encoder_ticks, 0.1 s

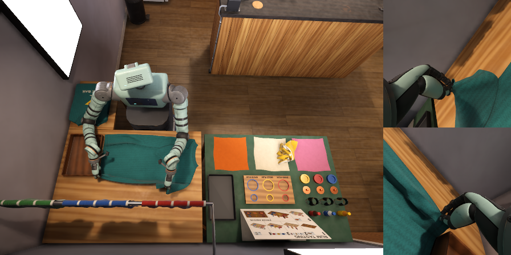R joints 26 37 -9 113 47 -88 54, 555 -274 63, 21 0 -98, 98 1 21, 0, tips 15 37 102, 19 48 105, 3 46 104. L joints 47 13 1 101 42 -108 39, 621 193 144, 20 4 -98, -97 14 -19, 0, tips 13 -42 102, 19 -48 106, 4 -38 101. Torso joints 215. Base. Camera 761 280 1495, -37 3 -93, -2 100 4
2347,2473,1944,3331,2578,1052,2662,0,15,37,102,19,48,105,3,46,104,2584,2192,2065,3194,2530,820,2488,0,13,-42,102,19,-48,106,4,-38,101,215,0,0,2048

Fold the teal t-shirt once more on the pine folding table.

2320,2476,1950,3364,2560,1066,2665,0,17,60,89,16,27,94,4,37,100,2559,2186,2055,3285,2553,724,2596,0,16,-63,88,16,-25,94,4,-35,99,215,0,0,2048
